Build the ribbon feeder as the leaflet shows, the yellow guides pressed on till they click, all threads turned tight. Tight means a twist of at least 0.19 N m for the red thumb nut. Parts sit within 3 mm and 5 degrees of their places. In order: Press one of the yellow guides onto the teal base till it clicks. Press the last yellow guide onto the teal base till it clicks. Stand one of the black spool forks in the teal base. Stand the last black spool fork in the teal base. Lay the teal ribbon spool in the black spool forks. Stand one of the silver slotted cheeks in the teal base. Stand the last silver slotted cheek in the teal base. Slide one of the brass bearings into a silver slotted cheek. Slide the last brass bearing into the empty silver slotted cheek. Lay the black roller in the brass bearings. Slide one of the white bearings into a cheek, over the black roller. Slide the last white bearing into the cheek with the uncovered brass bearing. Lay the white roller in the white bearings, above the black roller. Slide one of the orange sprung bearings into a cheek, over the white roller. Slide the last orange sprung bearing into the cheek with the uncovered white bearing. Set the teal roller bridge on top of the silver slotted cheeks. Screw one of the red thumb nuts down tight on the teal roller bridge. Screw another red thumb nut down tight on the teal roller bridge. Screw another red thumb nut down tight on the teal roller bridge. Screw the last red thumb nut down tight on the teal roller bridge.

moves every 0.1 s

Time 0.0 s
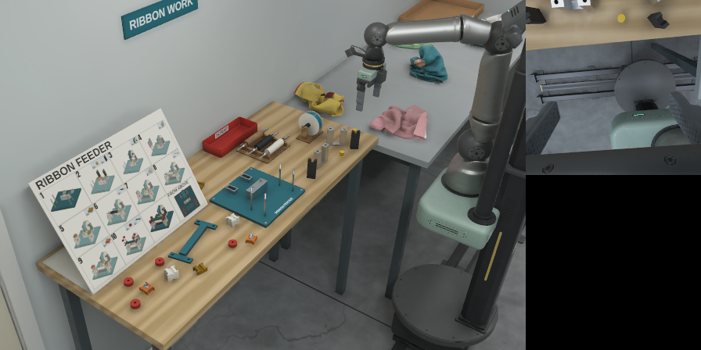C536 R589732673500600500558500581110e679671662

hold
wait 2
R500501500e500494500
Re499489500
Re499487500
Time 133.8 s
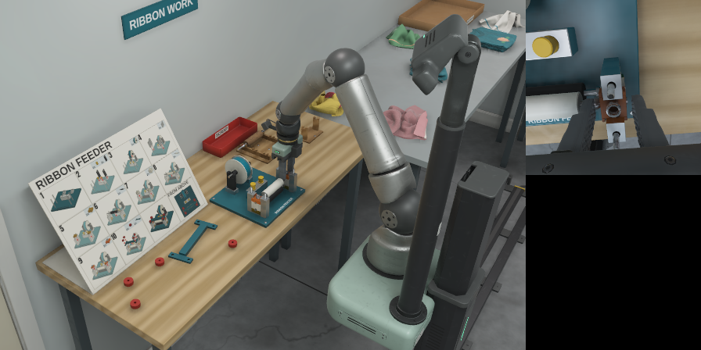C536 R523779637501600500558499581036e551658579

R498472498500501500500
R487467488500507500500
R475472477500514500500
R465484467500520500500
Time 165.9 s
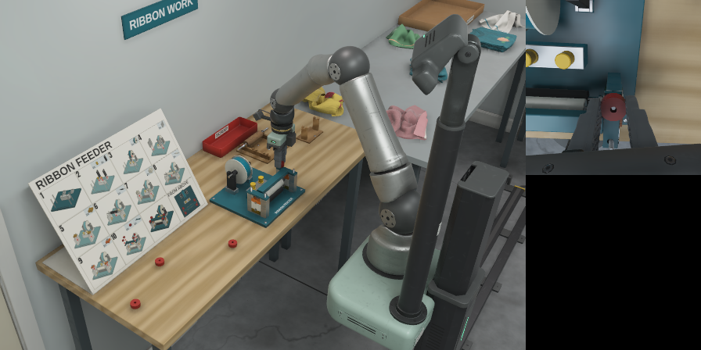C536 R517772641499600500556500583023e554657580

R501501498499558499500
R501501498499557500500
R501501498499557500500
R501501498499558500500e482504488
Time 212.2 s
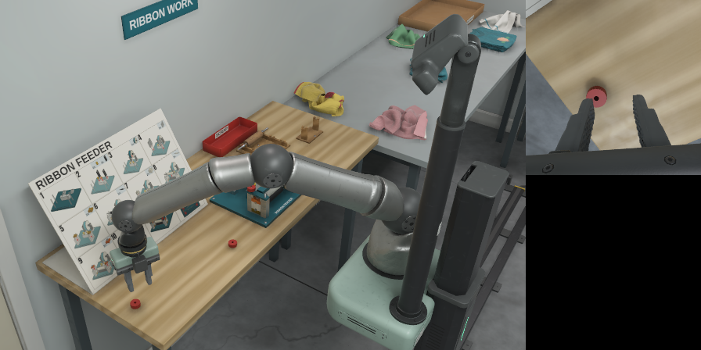C536 R421784514501600500584499555038e505688518

R487526482500483501500
R494518492499493501500
R498506499499498500500
hold
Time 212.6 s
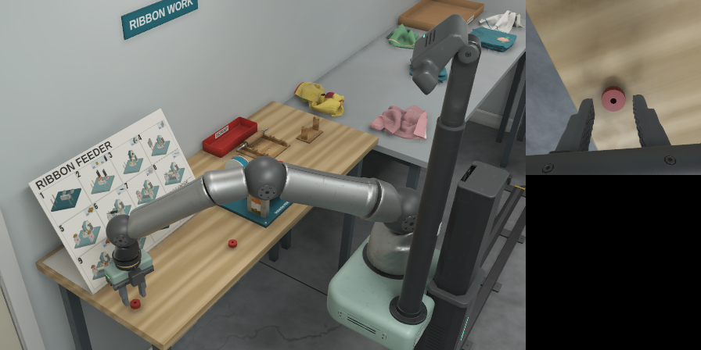C536 R419790511500600500577500564038e502696517

hold
R500509499
R500516500500500501493
R500512500
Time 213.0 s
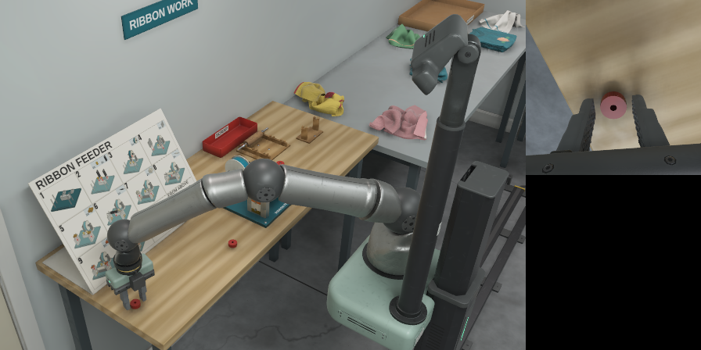C536 R419794511500600500577500564031e501698517

hold
hold
R500500500500500500488
hold
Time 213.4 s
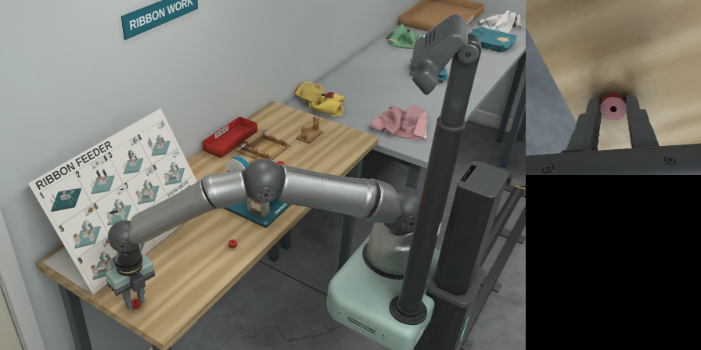C536 R419794511500600500577501564025e501698517

hold
hold
R500500500500500499494
hold
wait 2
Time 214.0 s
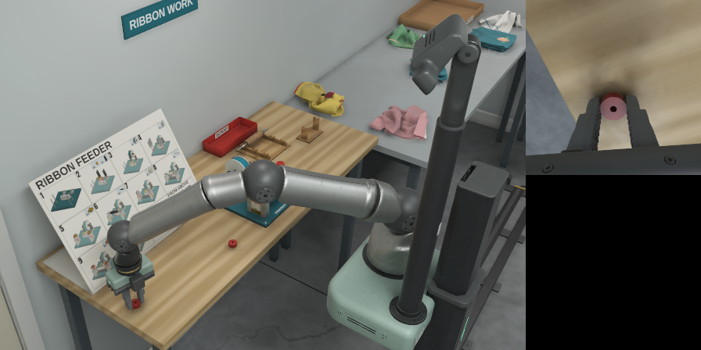C536 R419794511500600500577500564025e501698517

R501486501500499501500
R505471505500495501500
R516463516500482500500
R526467529500470499500
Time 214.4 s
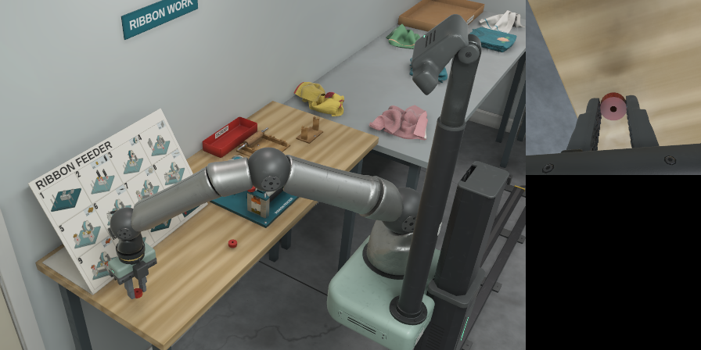C536 R422784514499600500568500573025e505688519

R533476537500462499500
R536486539501458500500
R536491540501457500500
R537492540500457499500
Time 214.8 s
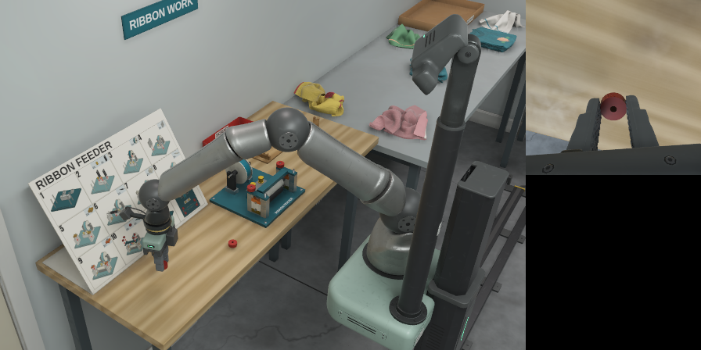C536 R438776531499600500513500599025e516671532

R537492540500457499500
R536491540500457500500
R537491539500457500500
R537492540500456499500
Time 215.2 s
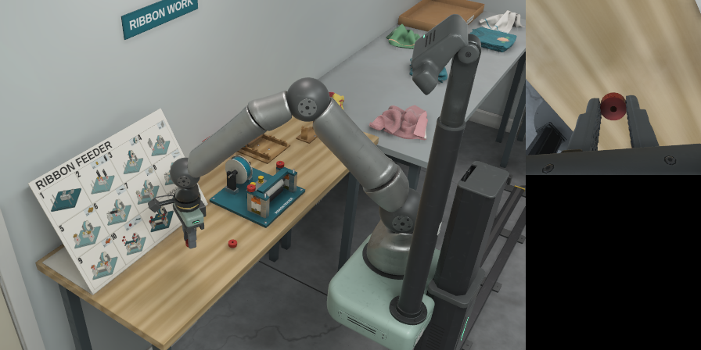C536 R455772549499600500449500586025e528660546

R536492540501457499500
R536492540500457500500
R536491539500457500500
R537491540500457500500
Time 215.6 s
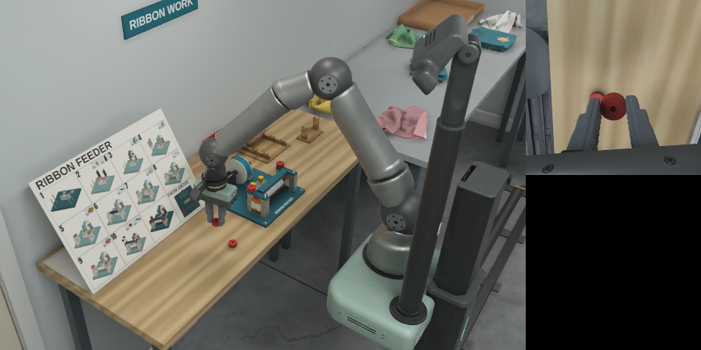C536 R470769564499600500410500543025e542653558

R537492539500457499500
R537492540501456499500
R536492540500456500500e530491512
R536491540500457500500e529493511
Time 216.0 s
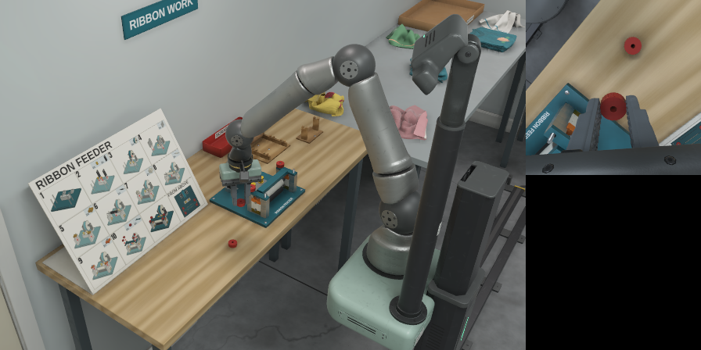C536 R489765584500600500405500469025e556648565

R536491540500457500500
R535494538500458500500
R525506527500470500500
R514517514500483499500
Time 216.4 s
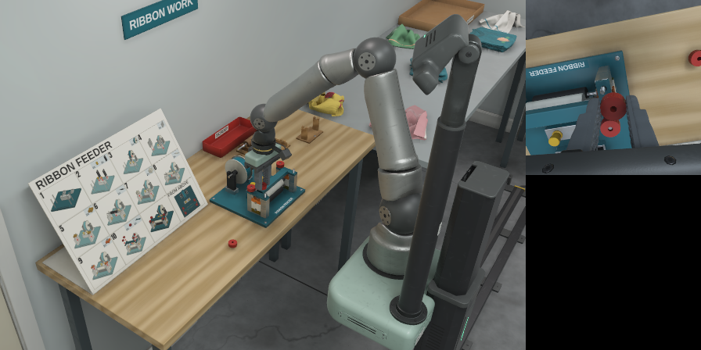C536 R503763599499600500437499422025e567647571

R505513506501492499500
R501504502
hold
hold
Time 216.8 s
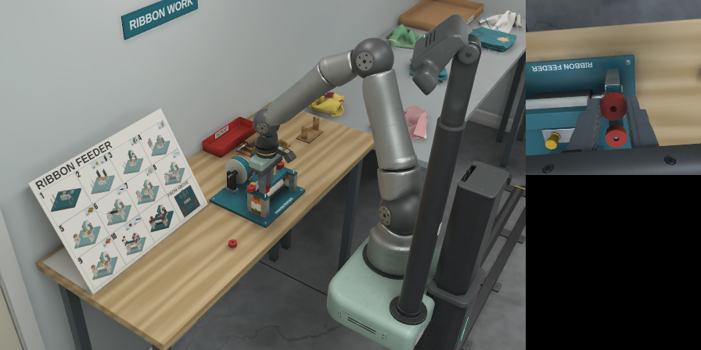C536 R505767600500600500443500418025e567648573

R500502500500500501500e504502506
R500504500e505503509
R501506501e502503508
R500507500e500503507
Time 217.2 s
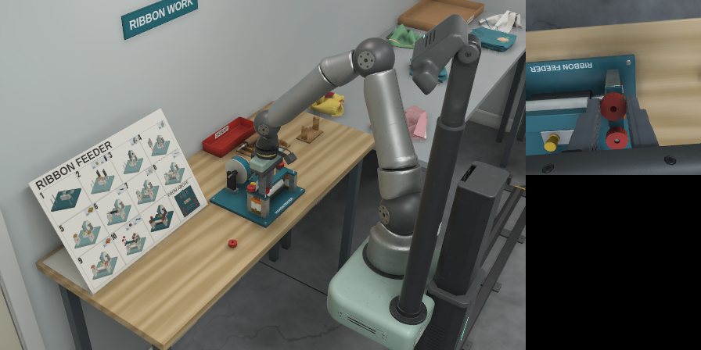C536 R505769601499600500443500418025e568649576

R500507500
R500507500
hold
R500502500
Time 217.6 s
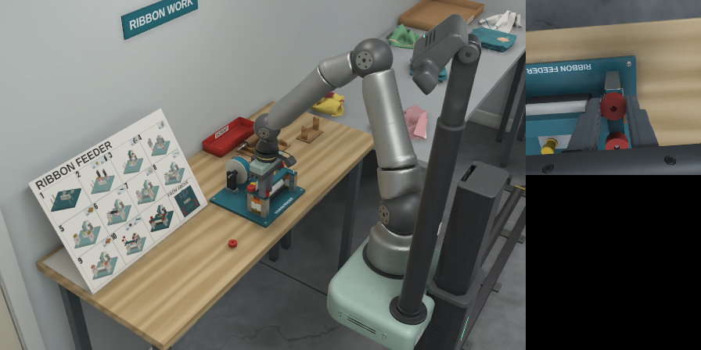C536 R505771601499600500443500418024e567650577

hold
hold
R500502500500525500500
R500502500499549500500
R500502500499557500500
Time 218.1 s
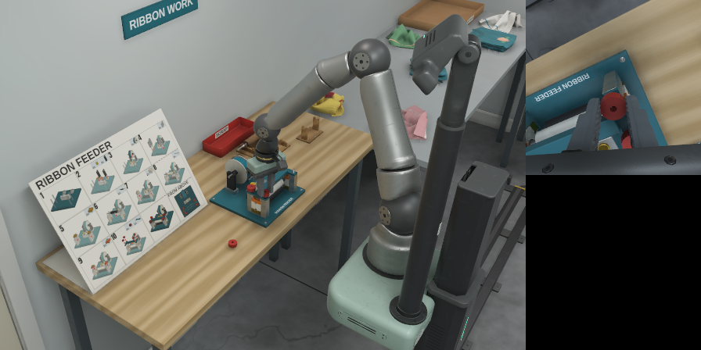C536 R505771600499600500417499444024e565650575

R500502500500558501500
R500502500500559500500
R501502500499559500500
R501502500499558500500
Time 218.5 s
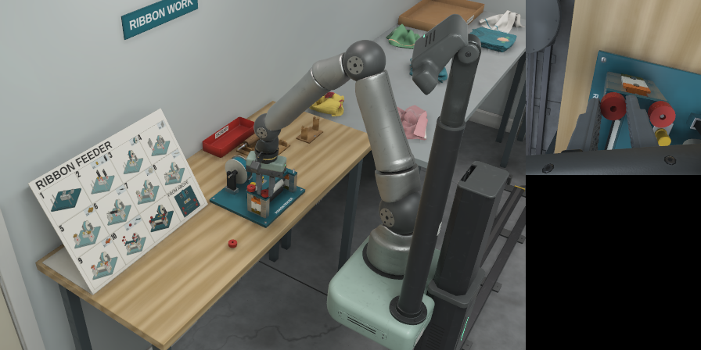C536 R505771600499600500408499540024e561648569

R501502500499558500500
R501502500499558500500
R501502500499559500500
R501502500499559500500
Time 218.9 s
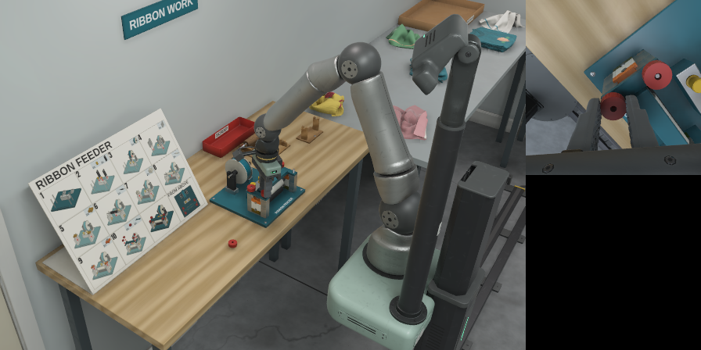C536 R505771601498600501473499596024e557647564

R501502500499559500500
R501502500498558500500
R501502500498558500500
R501502500499559500500
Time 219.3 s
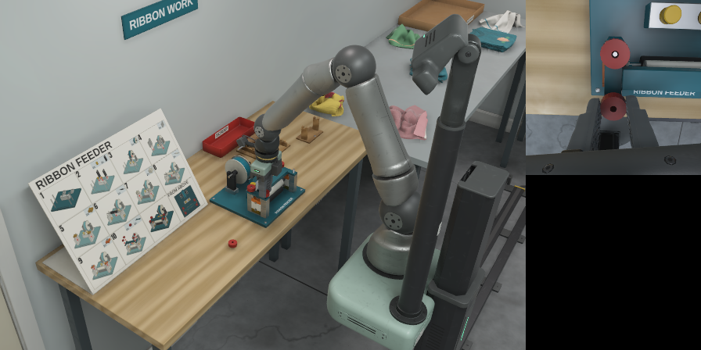C536 R505771601498600501558500581024e554647560

R501502500499559500500
R501502499499558500500
R501502499499558500500
R501502499499559500500
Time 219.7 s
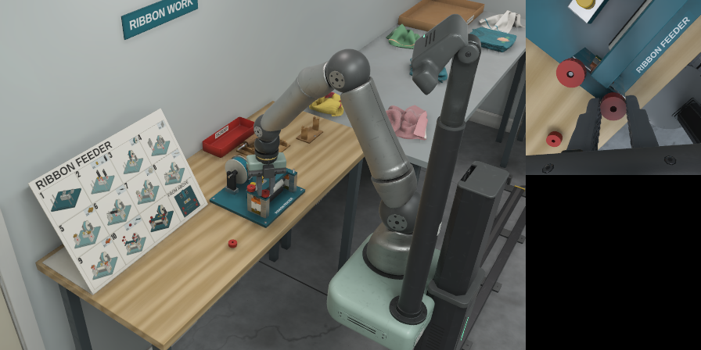C536 R505771601499600501600501506024e550648555

R501502499498559500500
R501502499499558501500
R500502499499558500500
R500502499499559500500
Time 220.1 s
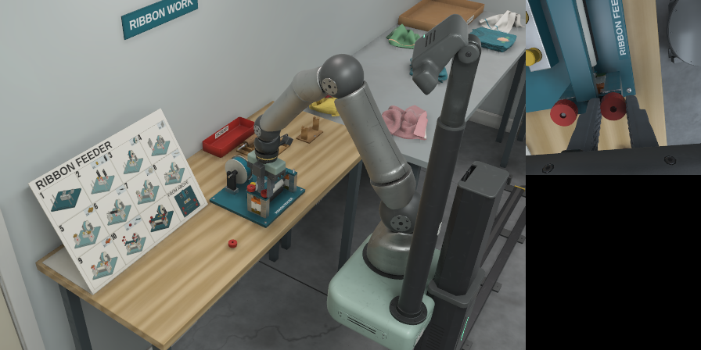C536 R505771601499600500567501426024e545649550

R500502499499559500500
R500501499499558500500
R500501500499558500500
R500501500499559500500
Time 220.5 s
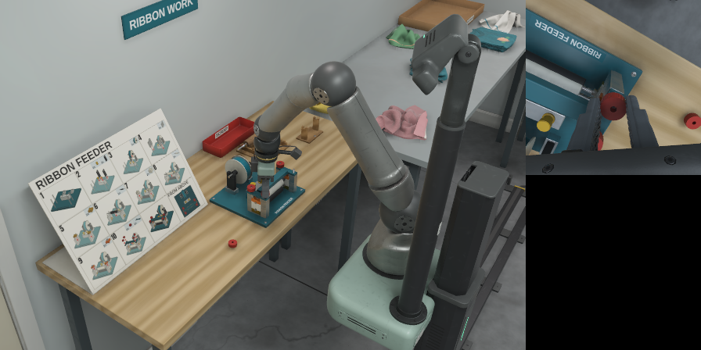C536 R505771601499600500485500401024e540651544

R500501500499558500500
R500501500500558500500
R500502500500555500500e481512479
R500501500500534500500
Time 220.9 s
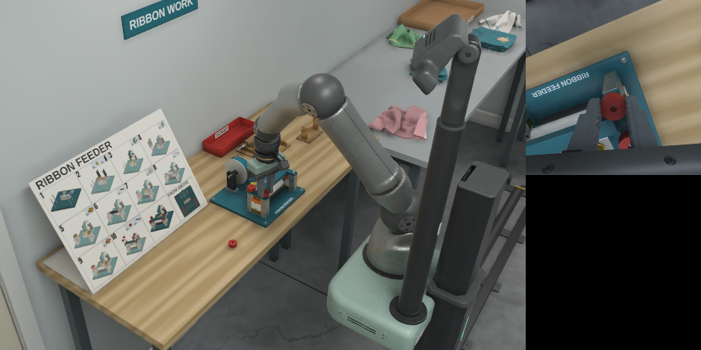C536 R505771601499600500418499443024e533654537

R500501500500511500510
R500501500500502500508
hold
hold
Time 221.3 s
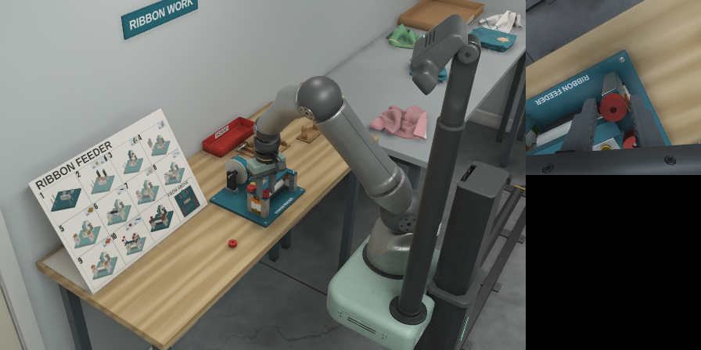C536 R505772600499600500415500447032e532655536

R500500500500496500500
R500500500500475500500
R500500500500453500500
R500500500500444500500
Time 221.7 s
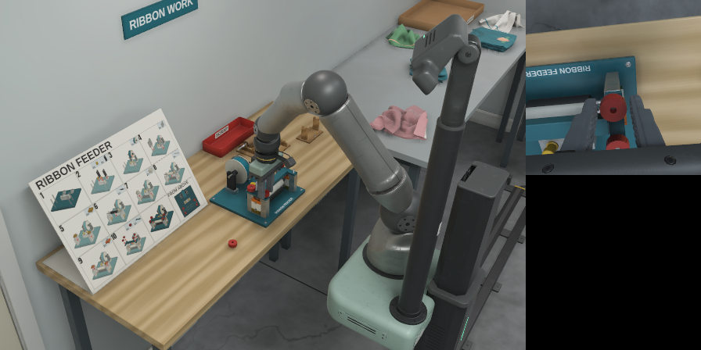C536 R505772600499600500450500413032e535654539

R500500500501443500500
R500500500501443500500
R500500500500442500500
R500500500500442500500
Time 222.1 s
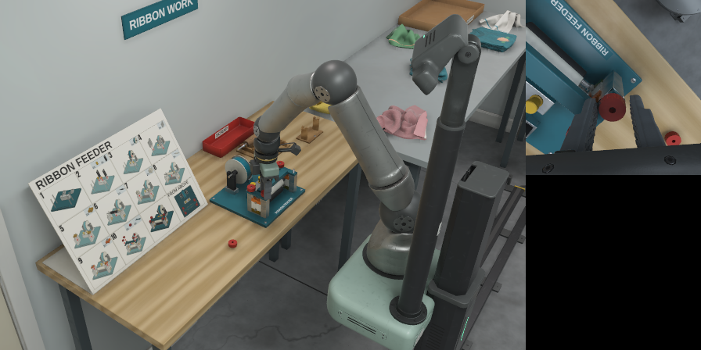C536 R505772600499600500536500407032e541650546

R500499501501443500500
R500500500501443500500
R500500500500443500500
R500500500500443500500
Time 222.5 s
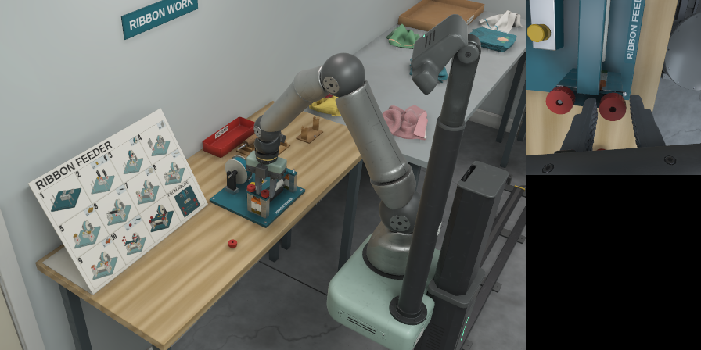C536 R505772601499600500595501469032e546649551

R500500500501442500500
R500500500501442500500
R500500500501443499500
R500500500501443499500
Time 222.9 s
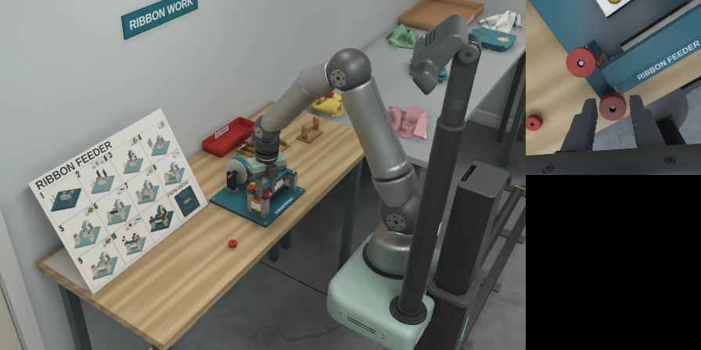C536 R505772601499600501584500555032e551648556

R500500500500442500500
R501500500500443500500
R500500500501443500500
R500500500501443499500
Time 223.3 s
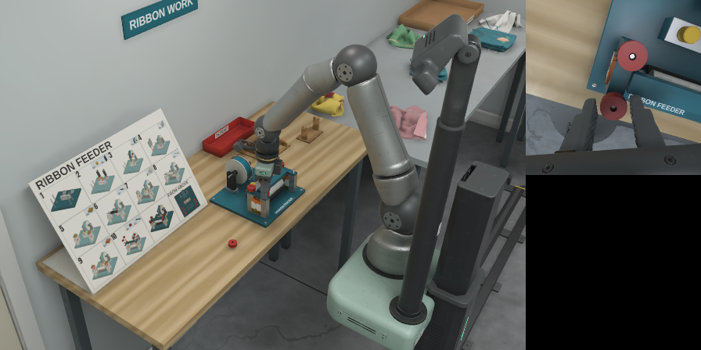C536 R505772600499600501510500599032e555648561

R500500500501443499500
R500500500500442500500
R500500500500442500500
R500500500501443500500
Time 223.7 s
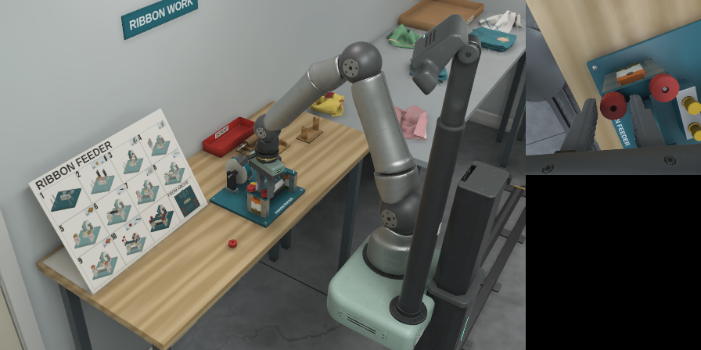C536 R505772601499600500429499570032e558648566

R500500500501443500500
R500500500501442500500
R500500500501442500500e506502509
R500500500501443499500
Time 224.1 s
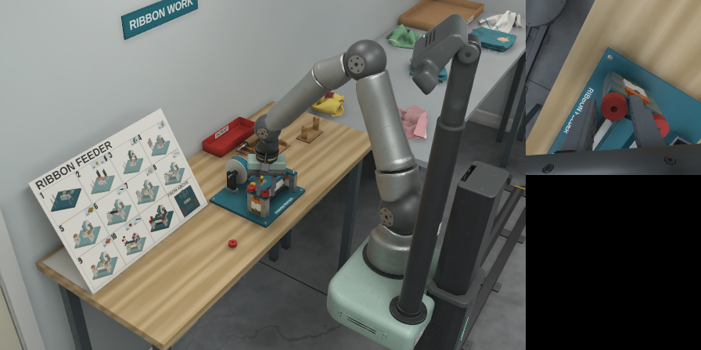C536 R505772601499600501401499489032e562649571

R500500500500443499500
R500501500500443500500
R500500500501447500497
R500500500500467500500
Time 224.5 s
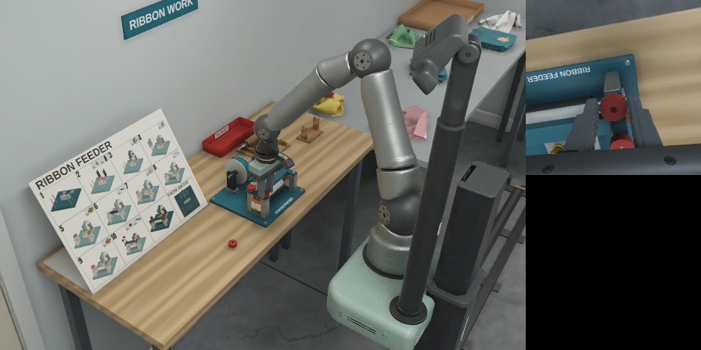C536 R505772600499600501439500420029e566650576

R500500500500489500489
R500500500
hold
hold
R500500500500525500492
